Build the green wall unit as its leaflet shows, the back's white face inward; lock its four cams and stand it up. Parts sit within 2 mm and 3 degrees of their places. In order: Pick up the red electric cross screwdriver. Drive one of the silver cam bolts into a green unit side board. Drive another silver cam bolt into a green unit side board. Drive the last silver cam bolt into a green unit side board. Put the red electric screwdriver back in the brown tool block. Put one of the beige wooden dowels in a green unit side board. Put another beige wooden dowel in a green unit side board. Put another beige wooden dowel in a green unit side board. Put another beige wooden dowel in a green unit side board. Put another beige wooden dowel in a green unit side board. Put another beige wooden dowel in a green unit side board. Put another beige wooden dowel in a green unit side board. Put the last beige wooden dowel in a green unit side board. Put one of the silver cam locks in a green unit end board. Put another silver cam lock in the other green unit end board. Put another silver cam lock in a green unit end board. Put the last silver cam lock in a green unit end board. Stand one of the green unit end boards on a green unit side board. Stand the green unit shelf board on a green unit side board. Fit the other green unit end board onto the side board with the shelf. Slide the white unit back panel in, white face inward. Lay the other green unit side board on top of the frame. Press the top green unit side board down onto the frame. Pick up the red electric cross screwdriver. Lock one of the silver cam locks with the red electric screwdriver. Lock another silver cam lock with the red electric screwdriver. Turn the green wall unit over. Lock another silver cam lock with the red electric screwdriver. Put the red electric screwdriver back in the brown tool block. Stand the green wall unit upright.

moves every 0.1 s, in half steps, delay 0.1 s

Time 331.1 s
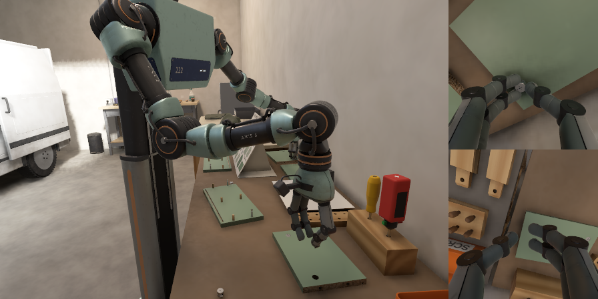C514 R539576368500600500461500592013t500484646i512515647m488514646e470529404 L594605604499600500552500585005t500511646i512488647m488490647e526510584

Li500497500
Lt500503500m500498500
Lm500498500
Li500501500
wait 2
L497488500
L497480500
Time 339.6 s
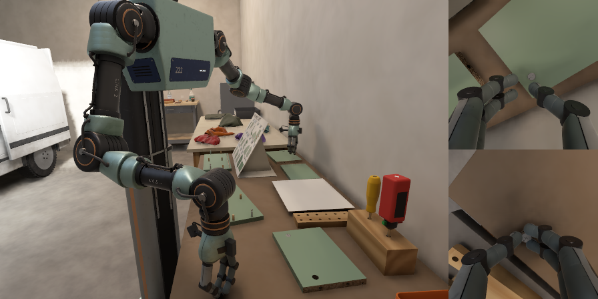C514 R491607370500600500561500579003t500490645i512509647m488511646e421538406 L592596600499600500552500585013t500516646i512485647m488485647e520505593

R518458501
R549466506500506500500
R579480509501510502500
R595490512501512502500
R599490510500510500500
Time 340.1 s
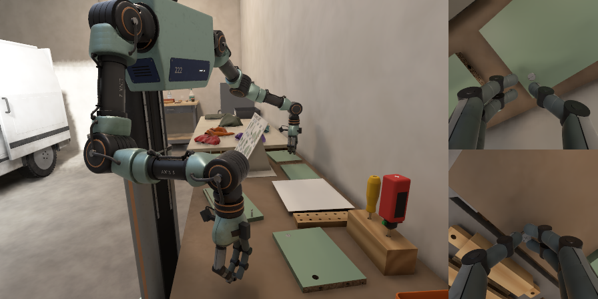C514 R501599371500600501565500576003t500490645i512509647m488511646e431539406 L591596600500600500552500585013t500516646i512485647m488485647e520505592

R600490511500510500500
R598490508500510500500
R598490505499512498500
R598490505499512498500
R596490506499510498500
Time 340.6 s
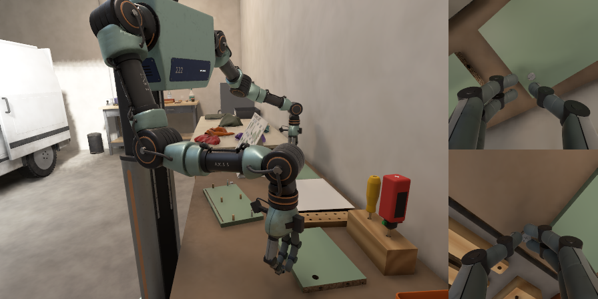C514 R528597373499600501572500569003t500490645i512509647m488511646e458536409 L592596600499600500552500585013t500516646i512485647m488485647e520504593

R591490506499508498500
R560504504499506498500
R531518502
R507516500
hold
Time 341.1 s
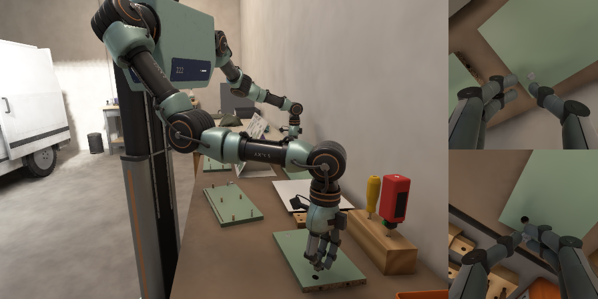C514 R548598374499600500576500564003t500490645i512509647m488511646e477526408 L592597600499600500552500585013t500516646i512485647m488485647e520504593

hold
hold
hold
R492506503500496500500
R486514508500494500500
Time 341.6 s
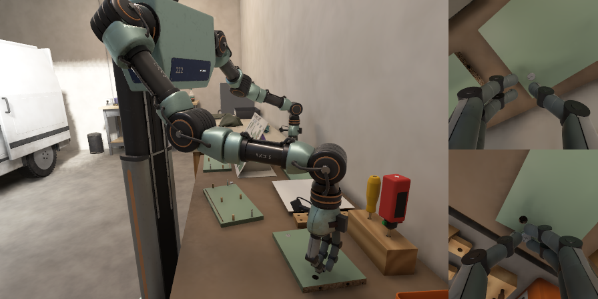C514 R548598374500600500576500565003t500490645i512509647m488511646e477526408 L592596600499600500552500585013t500516646i512485647m488485647e520504593

R483518510500492500500
R484516509500492500500
R490516507
R495514504
hold
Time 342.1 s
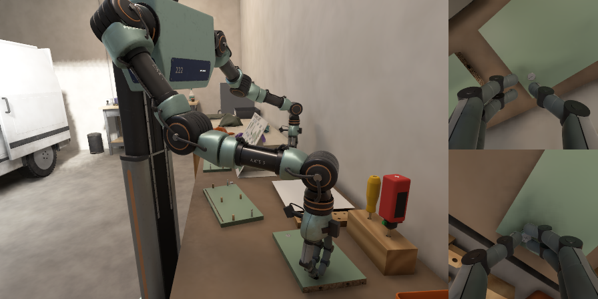C514 R545603376499600500572500569003t500490645i512509647m488511646e475528409 L592596600499600500552500585013t500516646i512485647m488485647e520504593

R499500498
hold
hold
R496502498
R498506497
hold
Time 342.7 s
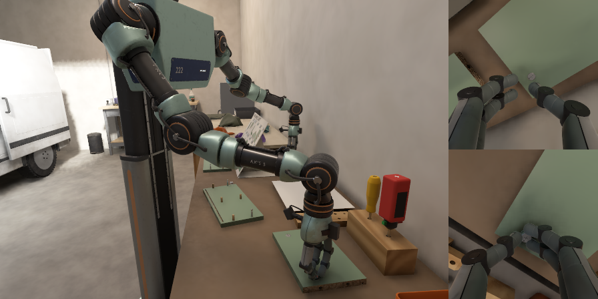C514 R545604376499600500573500569003t500490645i512509647m488511646e475528409 L592596600499600500552500585013t500516646i512485647m488485647e520504593

R497500500
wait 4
Rm500495498
Rt500504498i500498499m500497499
Rt500498500i500502500m500501500
Rt500495500i500505500m500503500
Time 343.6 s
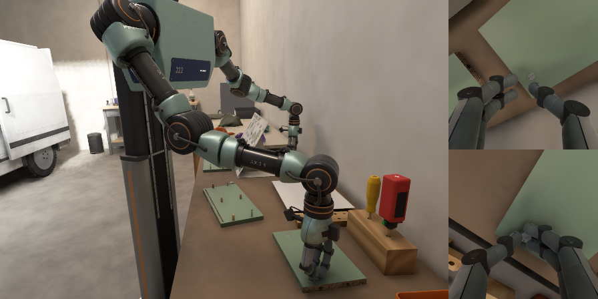C514 R545605376499600500573500569003t500490645i512509647m488511646e475527409 L592596600499600500552500585013t500516646i512485647m488485647e520504593

Rt500494500i500506500m500504500
Rt500494500i500506500
Ri500503500m500503500
Rt500498500i500501500
hold
Rt500502500i500498500m500499500
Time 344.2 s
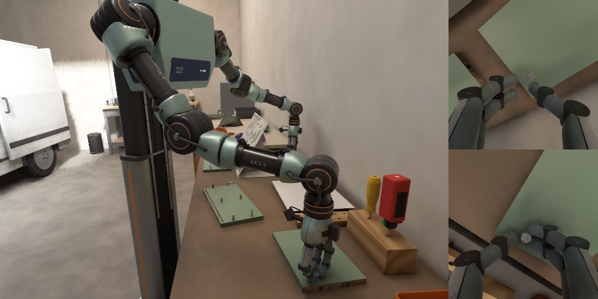C514 R545605376499600500573500569015t500483645i512515647m488516646e475527409 L592596600499600500552500585013t500516646i512485647m488485647e520504593

Rt500505499i500496499m500496499
Rt500506498i500495499m500495499
Rt500506498m500495499
Rt500498501i500502501m500501501
R497488500t500496502
R497480500t500495502m500503501
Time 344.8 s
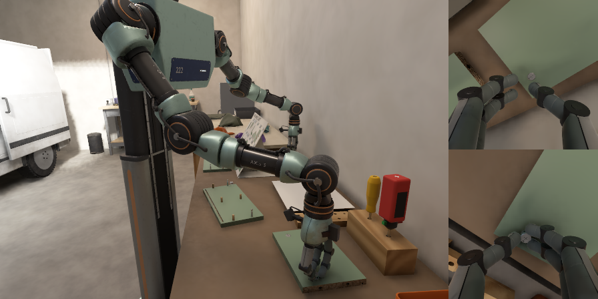C514 R545605376499600500573500569008t500487644i512512646m488513646e475527409 L592596600499600500552500585013t500516646i512485647m488485647e520504593

R497478500i500502500
R499480498t500499500m500501500
hold
R500494500
R505498506
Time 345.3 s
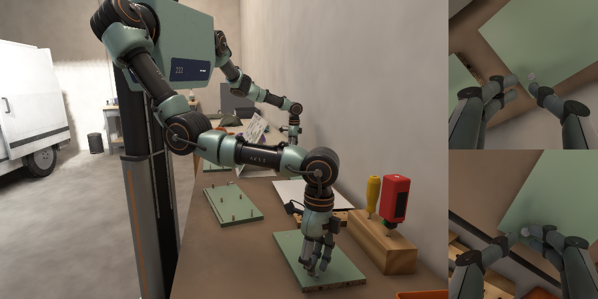C514 R545601376499600500573500569014t500484646i512514647m488515647e475528409 L592596600499600500552500585013t500516646i512485647m488485647e520504593

R512498513
R515498514
R513498511
R505506506
R501514502
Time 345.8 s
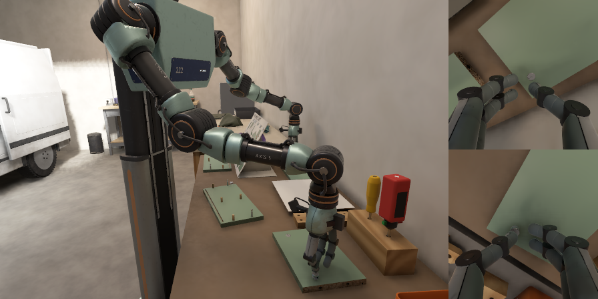C514 R549601379499600500573500569014t500484645i512514647m488515647e478527411 L592596600499600500552500585013t500516646i512485647m488485647e520504593

R497518500
R497516500
R496516501
R497514500
hold
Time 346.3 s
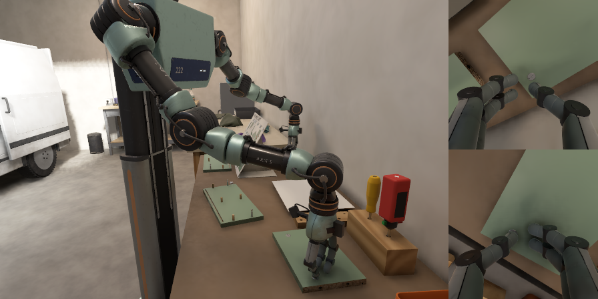C514 R549605379500600500573500569013t500484645i512514646m488514646e479525410 L592596600499600500552500585013t500516646i512485647m488485647e520504593

R496508498
hold
hold
R496488498i500501501 L494494472501498502500t500503500i500497500m500497500
R496466498 L489492441504496502500
R499452498 L483490419506494501500m500497500
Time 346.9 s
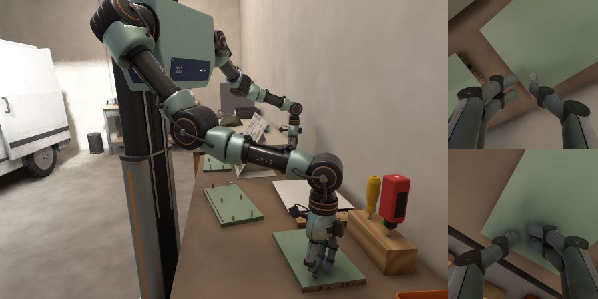C514 R549604379499600500573500569014t500484645i512514646m488515646e479526410 L591596598499600500552500586014t500516646i512485647m488485647e519505593

R496456501 L478488405506492501500
R496472501 L475488402506492501500t500501499
L473488396504492499500
L472488397504492499500
L470488398506492498500
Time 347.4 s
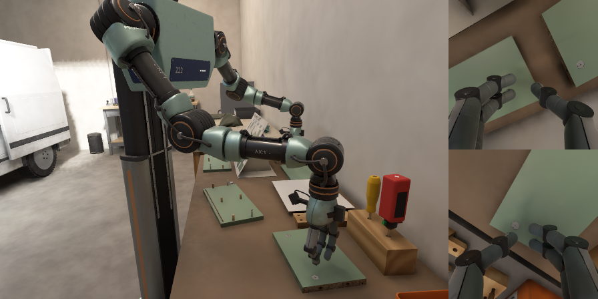C514 R549596379500600500572500569014t500484645i512515647m488515647e477527411 L586594574499600506546496589020t500519645i512482647m488482647e514509592

L465488402505492496500
L459490403505492496500
L453492405505492496500
L447494410505494496500
L432498421
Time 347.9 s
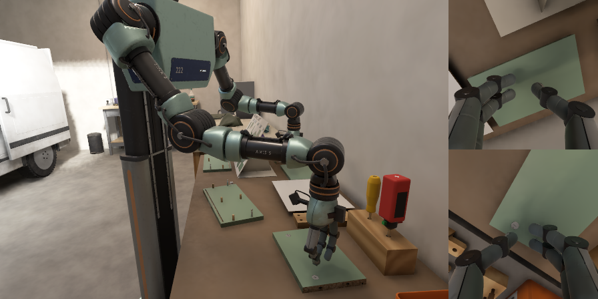C514 R549596379499600500573500569014t500484645i512515647m488515647e477527411 L576592548501599511539490592020t500519645i512482647m488482647e507523581

L422502433502500499500
L409504447500504500500
L403506462498506501500
L398508476497508502500
L398510483496510501500
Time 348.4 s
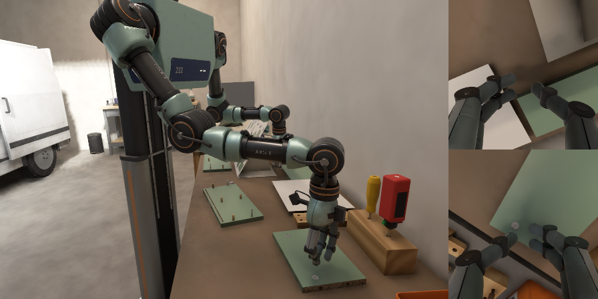C514 R549596379499600500573500569014t500484645i512515647m488515647e477527411 L555593532502599512540488591020t500519645i512482647m488482647e488532570

L397510488494510502500
L394510491492510503500
L396508494491510501500
L395508495491510501500
L399508497492510503500
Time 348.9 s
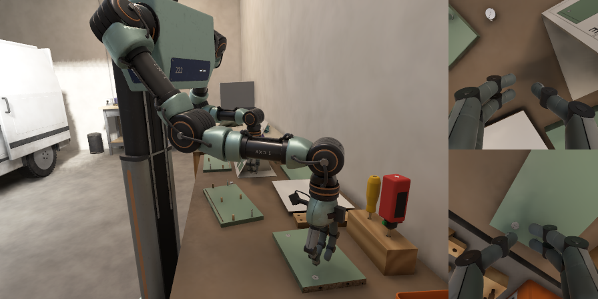C514 R549596379499600500573500569014t500484645i512515647m488515647e477527411 L527595529501600506548494587020t500519645i512482647m488482647e461527570

L406510500492510503500
L436518500494508502500
L463526500
L487520499
hold
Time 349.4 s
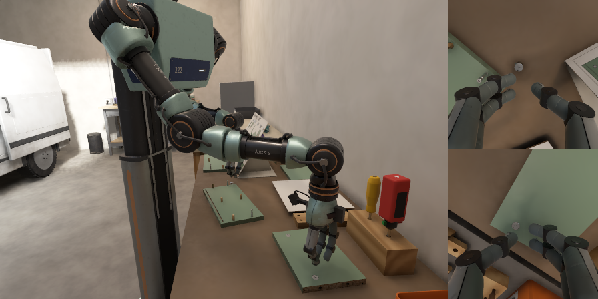C514 R549596379499600500573500569014t500484645i512515647m488515647e477527411 L507600528500600500554500584020t500519645i512482647m488482647e442518568

hold
hold
hold
hold
L498500501
L500500503
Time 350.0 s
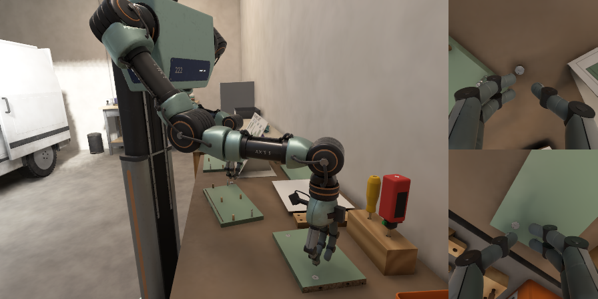C514 R549596379499600500573500569014t500484645i512515647m488515647e477527411 L507601528500600500554500584020t500519645i512482647m488482647e442518567

hold
hold
hold
L496500501500510500500
L493500500500522500500
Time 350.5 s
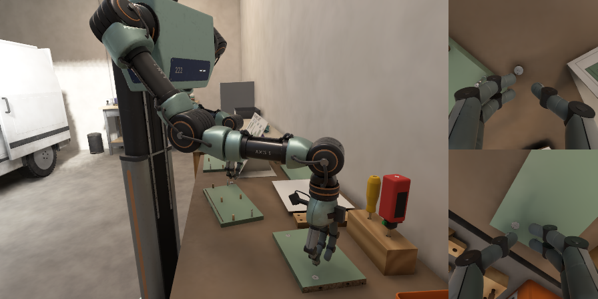C514 R549596379499600500573500569014t500484645i512515647m488515647e477527411 L507601529500600500554500584020t500519645i512482647m488482647e442518568

L490500503500536500500
L488500504500546500500
L487502502499548498500
L488502501499544498500
L490500503500534500500
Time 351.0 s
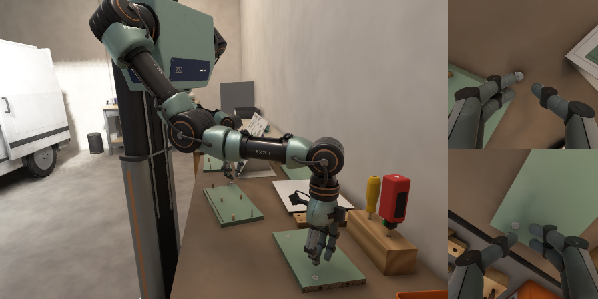C514 R549596379499600500573500569014t500484645i512515647m488515647e477527411 L505601529500600500579500562020t500519645i512482647m488482647e440516567

L494500502500524500500
L496500501500512500500
hold
L497510500
L498520501
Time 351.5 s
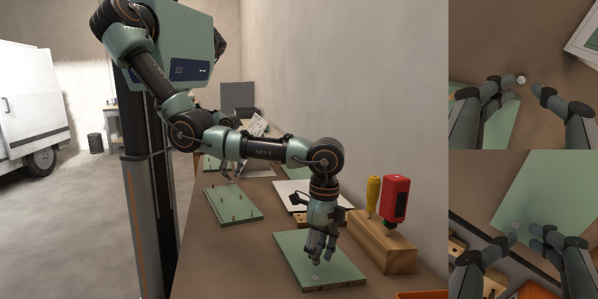C514 R549596379499600500573500569014t500484645i512515647m488515647e477527411 L504602530500600500589500546020t500519645i512482647m488482647e439515567

L498522501
L500520500
L499516498
L497514500t500497500i500505500m500505500
L498508501t500496500
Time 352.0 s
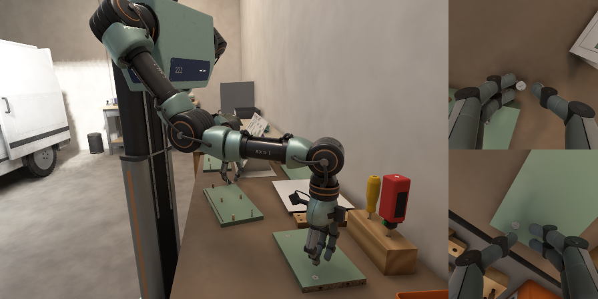C514 R549596379499600500573500569014t500484645i512515647m488515647e477527411 L504607530500600500589500546020t500519645i512482647m488482647e440517565

Lt500496500i500505500m500505500
Lt500496501i500506500m500506500
Lt500496501i500505500m500506500
Lt500495500i500506500m500506500
Lt500494500i500506500m500506500
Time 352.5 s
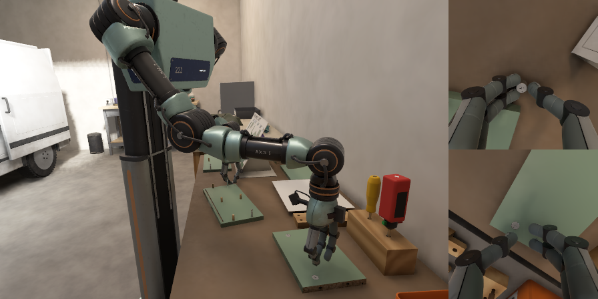C514 R549596379499600500573500569014t500484645i512515647m488515647e477527411 L504608530500600500589500546008t500514646i512489647m488489647e440518565

Lt500498499i500502499m500502499
Lt500495498i500503498m500504498
Lt500492496i500505497m500506497
Lm500506497
Lt500492497m500507497
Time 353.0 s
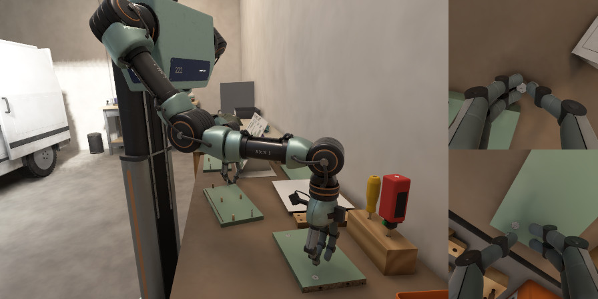C514 R549596379499600500573500569014t500484645i512515647m488515647e477527411 L504608530500600500589500546004t500512646i512492647m488491647e440517565

hold
hold
L497496500
L497486500
L498476501
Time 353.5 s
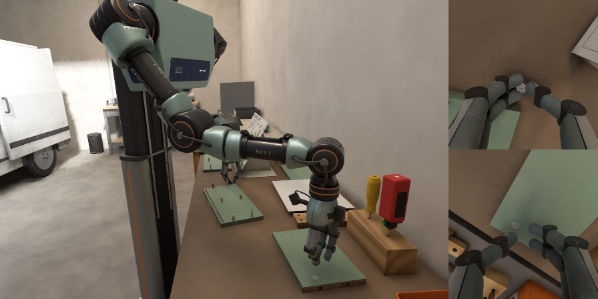C514 R549596379499600500573500569014t500484645i512515647m488515647e477527411 L503608530500600500589500546003t500512646i512492647m488491647e440517565

L500466500
L498456501
L501446504
L502440506498502501500
L500448503
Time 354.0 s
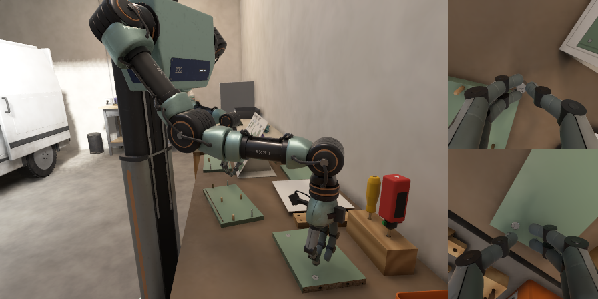C514 R549596379499600500573500569014t500484645i512515647m488515647e477527411 L504597530500600500589500546003t500512646i512492647m488491647e439514569

L496460498500500500500
L496478495
hold
hold
L498498501
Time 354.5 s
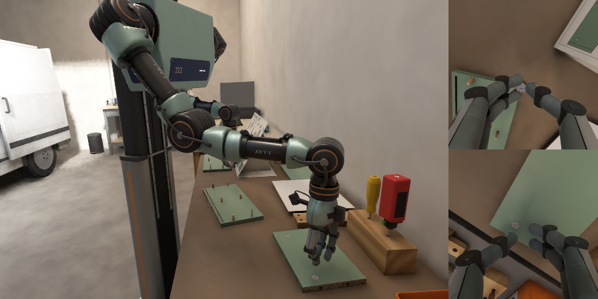C514 R549596379499600500573500569014t500484645i512515647m488515647e477527411 L504590529500600500589500546003t500512646i512492647m488491647e439512572

B500501500
B496507500
B488519501
B480533501
B474544501
